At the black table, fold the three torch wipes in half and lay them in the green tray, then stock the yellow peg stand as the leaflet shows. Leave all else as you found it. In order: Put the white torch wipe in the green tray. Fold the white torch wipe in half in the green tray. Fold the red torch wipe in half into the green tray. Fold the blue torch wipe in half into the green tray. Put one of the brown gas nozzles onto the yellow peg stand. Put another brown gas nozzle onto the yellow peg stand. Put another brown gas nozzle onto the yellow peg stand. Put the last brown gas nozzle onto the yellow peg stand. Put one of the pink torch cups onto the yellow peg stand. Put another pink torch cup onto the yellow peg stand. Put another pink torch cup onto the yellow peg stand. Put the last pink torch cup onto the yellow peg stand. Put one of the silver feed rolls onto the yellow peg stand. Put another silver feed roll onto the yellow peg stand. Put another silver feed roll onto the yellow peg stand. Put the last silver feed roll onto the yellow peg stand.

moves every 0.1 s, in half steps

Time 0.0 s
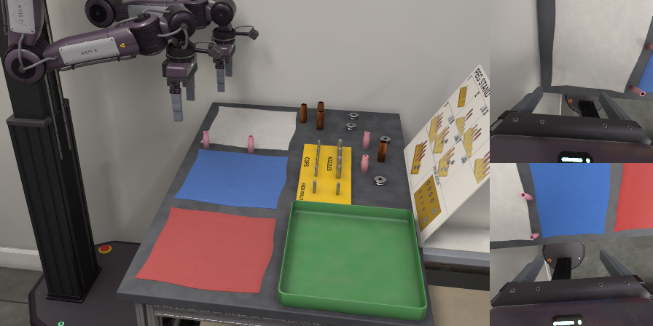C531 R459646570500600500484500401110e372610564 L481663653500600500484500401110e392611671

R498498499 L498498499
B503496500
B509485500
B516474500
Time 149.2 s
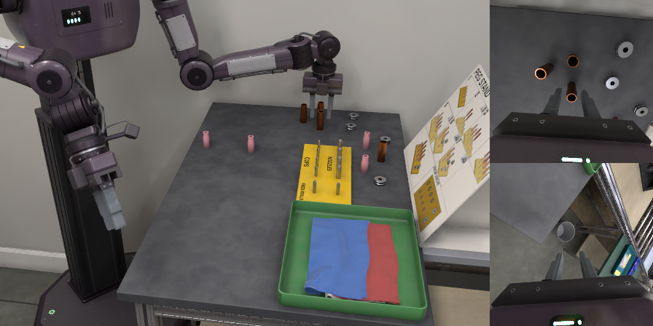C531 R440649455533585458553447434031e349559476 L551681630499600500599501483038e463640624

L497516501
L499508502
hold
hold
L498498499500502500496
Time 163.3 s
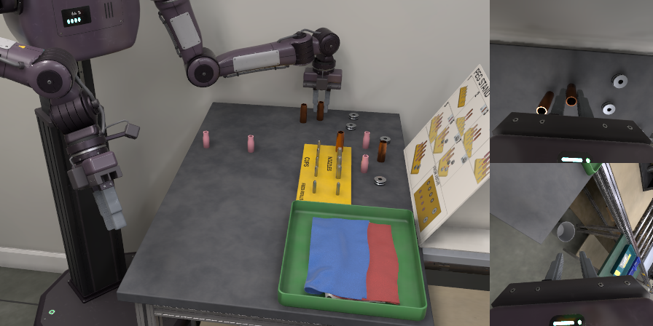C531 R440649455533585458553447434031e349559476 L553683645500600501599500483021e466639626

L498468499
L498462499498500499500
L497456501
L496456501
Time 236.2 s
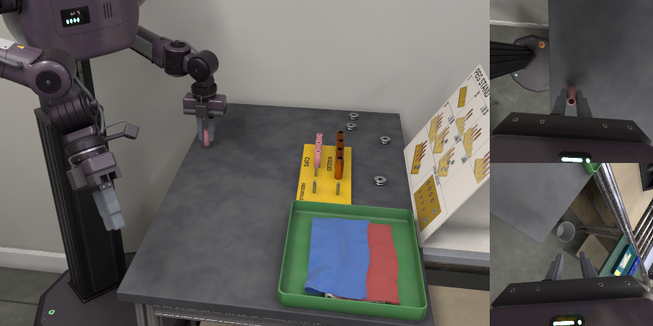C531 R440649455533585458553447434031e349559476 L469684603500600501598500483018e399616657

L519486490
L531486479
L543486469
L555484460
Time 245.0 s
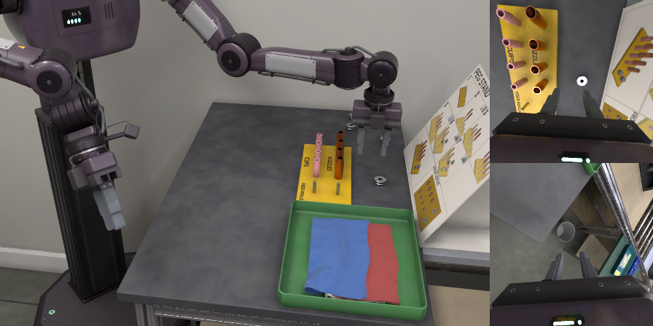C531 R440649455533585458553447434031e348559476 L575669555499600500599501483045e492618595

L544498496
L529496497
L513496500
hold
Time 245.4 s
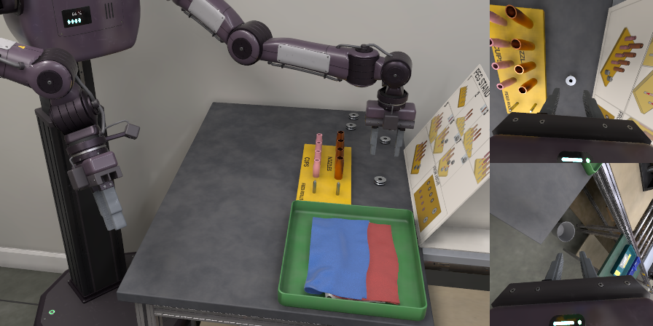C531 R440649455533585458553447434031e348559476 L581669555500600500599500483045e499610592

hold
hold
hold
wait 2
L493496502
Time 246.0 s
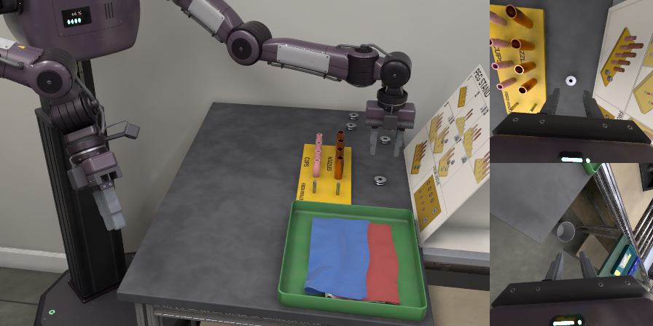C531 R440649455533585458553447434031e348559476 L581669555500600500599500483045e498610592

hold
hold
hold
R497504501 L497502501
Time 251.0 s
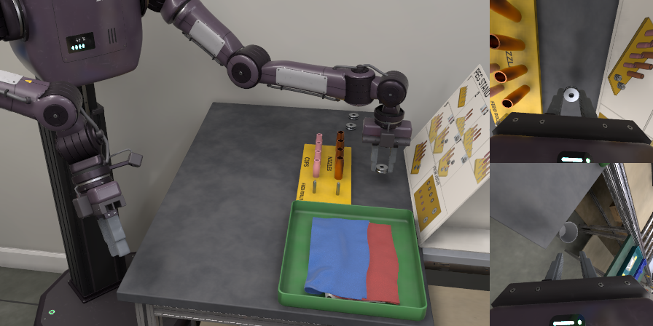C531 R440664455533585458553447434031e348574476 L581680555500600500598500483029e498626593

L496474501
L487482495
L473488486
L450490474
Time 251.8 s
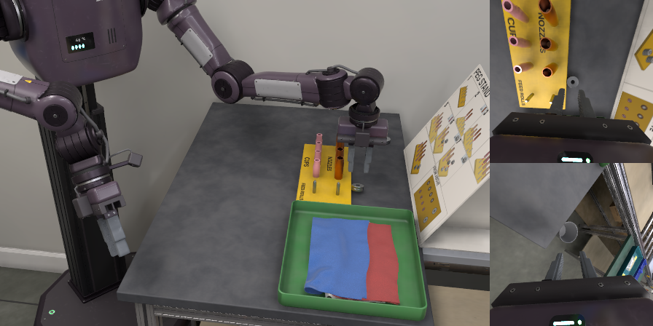C531 R440664455533585458553447434031e348574476 L562674543501600500598499483026e487637592

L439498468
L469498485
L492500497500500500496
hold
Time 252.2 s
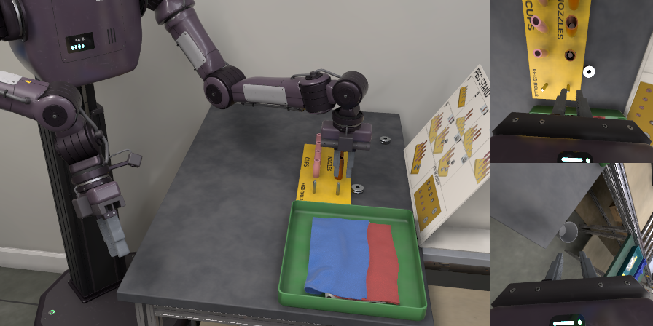C531 R440664455533585458553447434031e348574476 L554674539500600500598500483018e483639592

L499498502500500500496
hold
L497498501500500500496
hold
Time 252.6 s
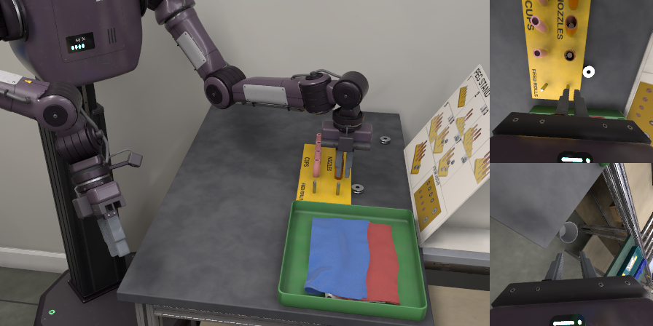C531 R440664455533585458553447434031e348575476 L554674539500600500598500483009e483639592

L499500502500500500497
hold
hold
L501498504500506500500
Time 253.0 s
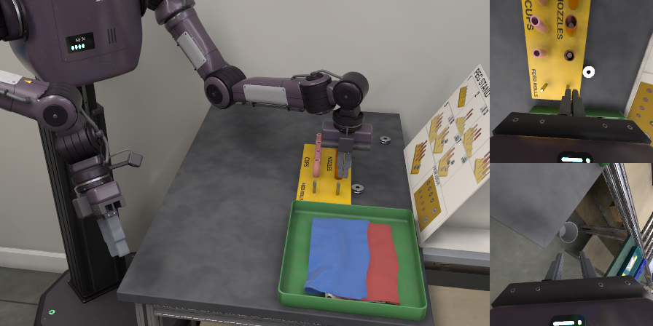C531 R440664455533585458553447434031e348575476 L554675539500600500598500483002e484639592

L502498505500512500506
L506498506500520500500
L510498508498526499508
L511498510498530499500
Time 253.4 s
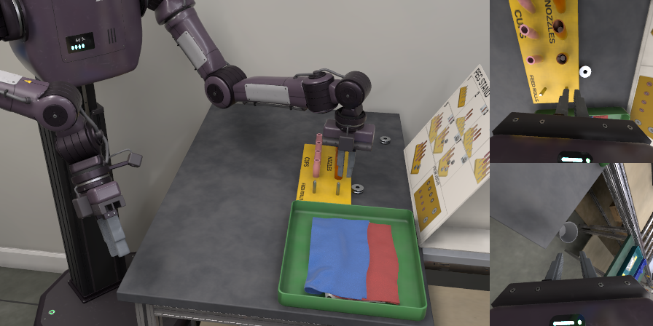C531 R440664455533585458553447434031e348574476 L556675540500600500595500469010e484639592

L511498510500532500503
L511498510500534500500
L511500510500534500504
L512500508500534500500
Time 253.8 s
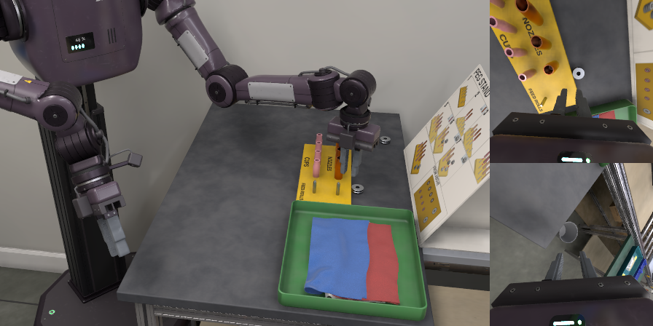C531 R440664455533585458553447434031e348575476 L559675542500600500584500446017e485638592

L510498508500534500504
L510498508500534500500
L509498510501534498504
L507498509501534498500
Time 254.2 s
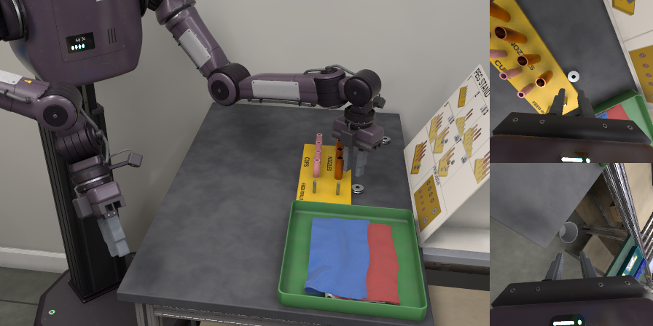C531 R440664455533585458553447434031e348574476 L561675543500600500567500426025e486637592

L508500507500534500504
L506500506500532500500
L506500506500532500504
L506498506500534500500
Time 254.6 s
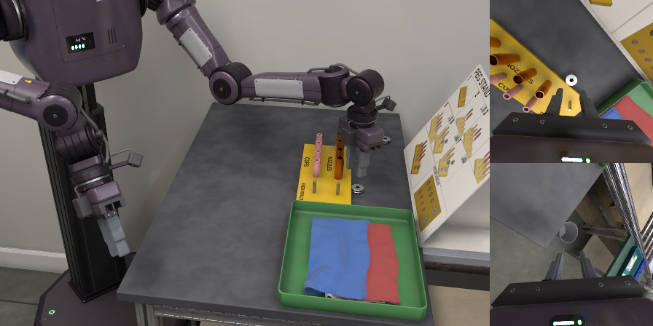C531 R440664455533585458553447434031e348575476 L563675544500600500546500411033e487636592

L504498506500534500504
L502500505500534500500
L502500505500534500504
L502500505500534500500
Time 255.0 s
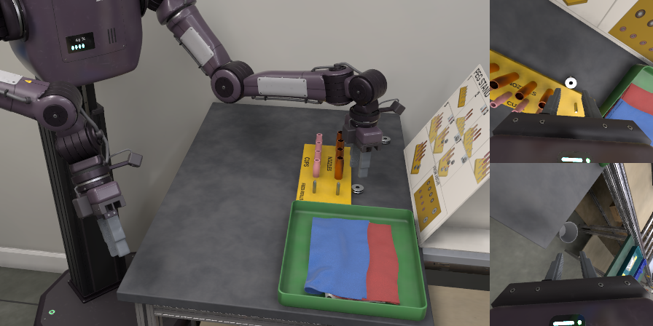C531 R440664455533585458553447434031e348574476 L565675545500600500521500402041e488635592

L501500503500534500504
L501500503500534500500
L499502502500534500500
L499502502498528499500
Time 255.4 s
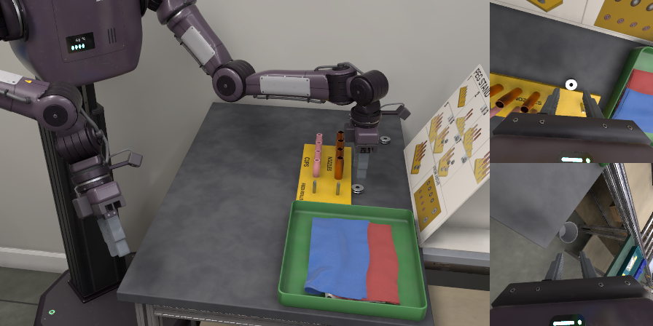C531 R440664455533585458553447434031e348574476 L565676545500600500495500400045e489634591

L499502502498522499500
L497508501500512500500
L497514501
L497520503
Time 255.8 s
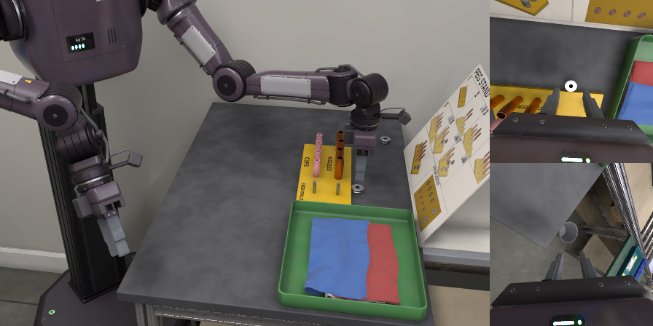C531 R440664455533585458553447434031e348574476 L565678545500600500485500401045e489634592

L497522503500500500500
L497518501
L497512501
L497506501
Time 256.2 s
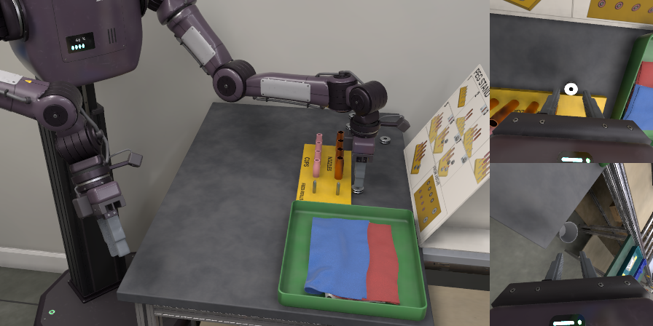C531 R440664455533585458553447434031e348574476 L565683545500600500484500401045e489635593

hold
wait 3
L499498502
hold
hold
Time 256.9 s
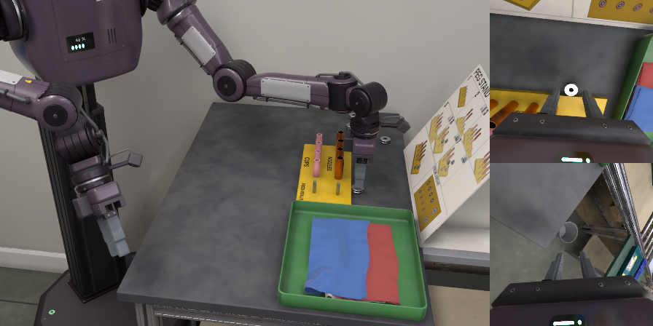C531 R440664455533585458553447434031e348574476 L566683545500600500485500401045e489635593

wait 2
L497504503
L497508503
L497510501
L497510501
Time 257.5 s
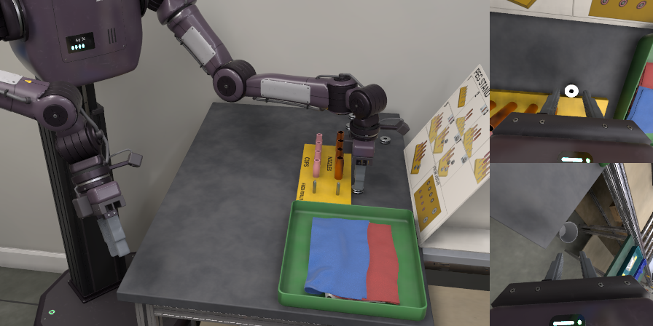C531 R440664455533585458553447434031e348574476 L565685546500600500485500401045e489635593

L497510501
L497510503
L497508501
L497508501
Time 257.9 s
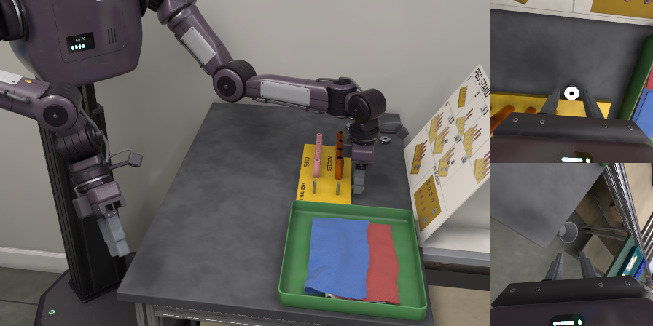C531 R440664455533585458553447434031e348575476 L565687546500600500485500401045e489635594

L497506501
L497506501
L497504501
hold
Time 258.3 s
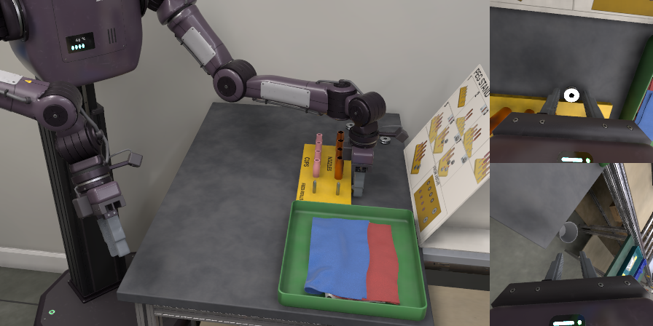C531 R440664455533585458553447434031e348574476 L565689546500600500485500401045e489635594

L497502501
L497502501
L497502501
L497502501
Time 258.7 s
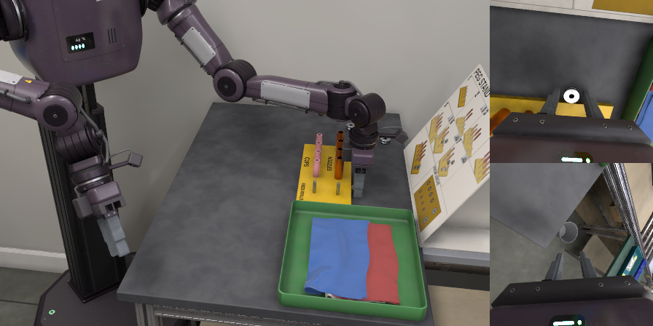C531 R440664455533585458553447434031e348574476 L565690546500600500485500401045e489635594

L497502501
L497504501
hold
hold
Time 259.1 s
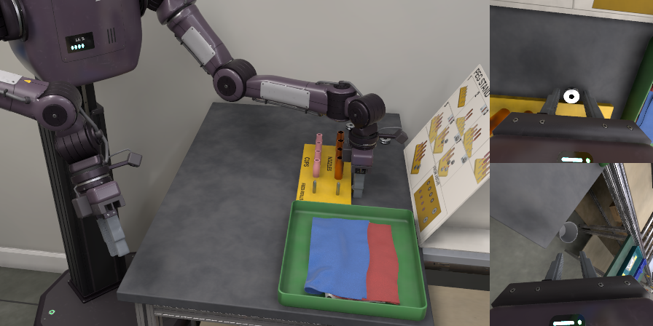C531 R440664455533585458553447434031e348574476 L565690546500600500485500401045e490635594

L497500501
L497498501500500500460
L497498501500500500460
L497498501500500500460
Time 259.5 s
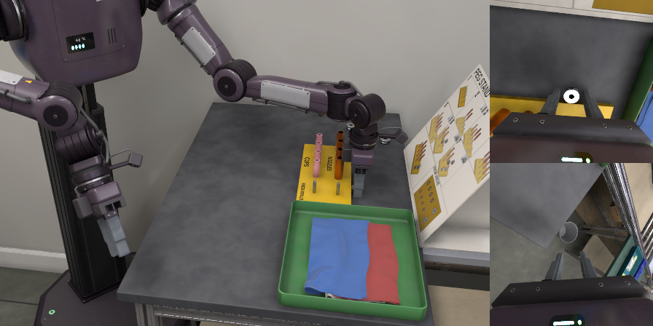C531 R440664455533585458553447434031e348575476 L565690546500600500485500401036e489635594

hold
L497498501498500499471
hold
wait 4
L497496501
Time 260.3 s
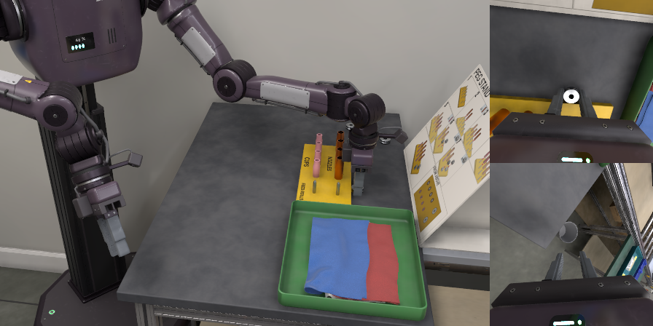C531 R440664455533585458553447434031e348574476 L565690546500600500485500401029e489636594

L497492501
L499488502
L499486502
L499486502503500499500
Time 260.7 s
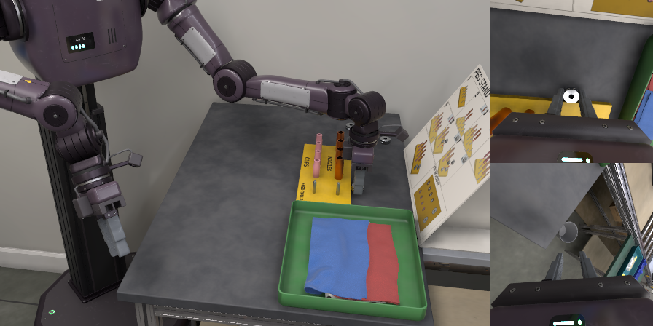C531 R440664455533585458553447434031e348574476 L566688546500600499485499401029e489635594

L497486501
L497486501
L497486501
L497488501
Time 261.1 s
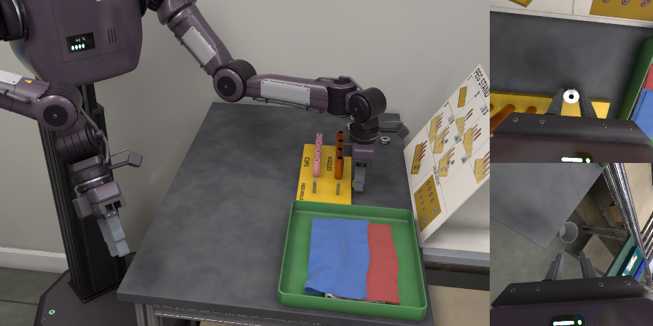C531 R440664455533585458553447434031e348574476 L566686546500600501485501401029e489635593

L497490501
hold
hold
hold
L499490502
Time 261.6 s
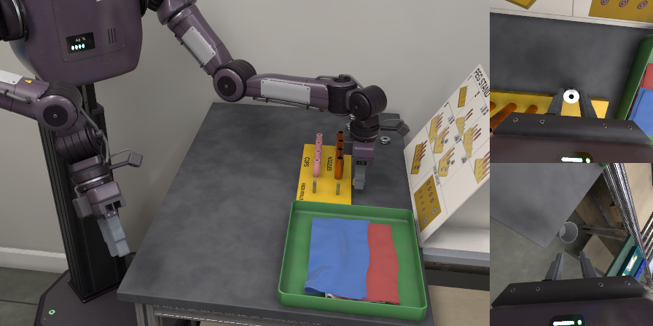C531 R440664455533585458553447434031e348574476 L566685545500600501485501401029e489635593

L499482504
L497472503
L496470501
L497470501500502500500
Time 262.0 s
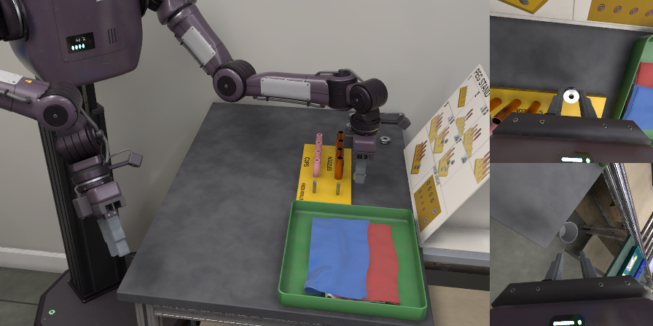C531 R440664455533585458553447434031e348574476 L566680546500600500485501401029e489635592

L496476501
L484482492
L467488484
L448494473
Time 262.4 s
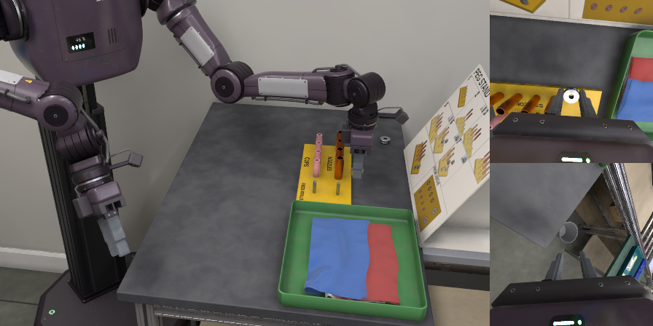C531 R440664455533585458553447434031e348574476 L563677544500600500484500401029e487636591

L437496467
L448496473
L467498484
L485502495
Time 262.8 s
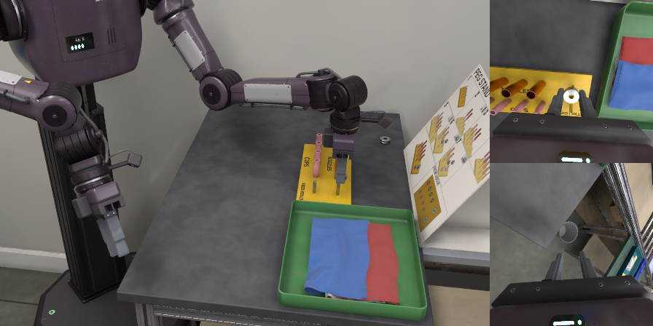C531 R440664455533585458553447434031e348574476 L552676538500600501484501401029e481640589

L496504501
L499504502
L499504502
hold
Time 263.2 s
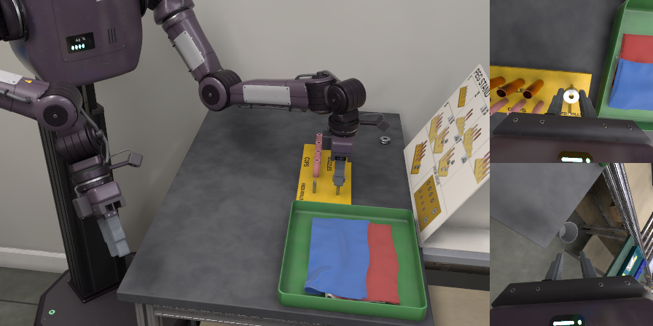C531 R440664455533585458553447434031e348574476 L552678538500600501484501401029e480640589

hold
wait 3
L497502501
L497506501
L499508502
